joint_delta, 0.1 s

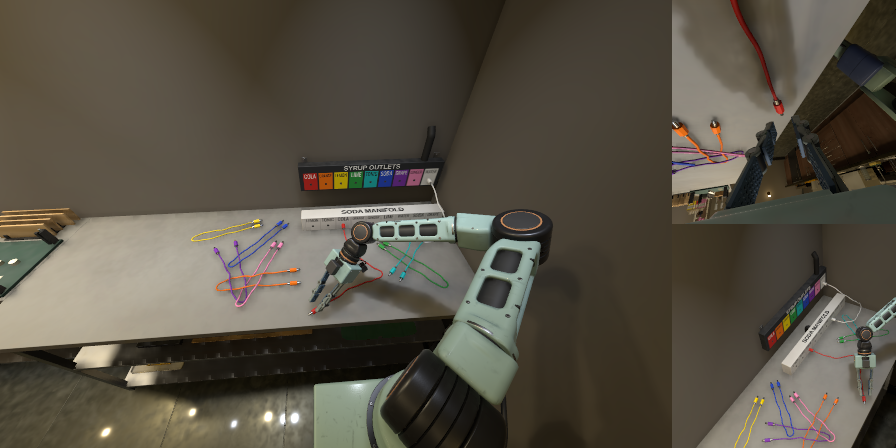R joints 51 83 67 116 -50 51 -81, 358 164 64, -33 54 -77, -86 -52 1, 30. Torso joints 415. Base. Head -4 44. Camera 2 130 756, 72 -5 -69, -7 -100 0

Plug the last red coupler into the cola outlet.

R494522479487478487497500 T502 E501501
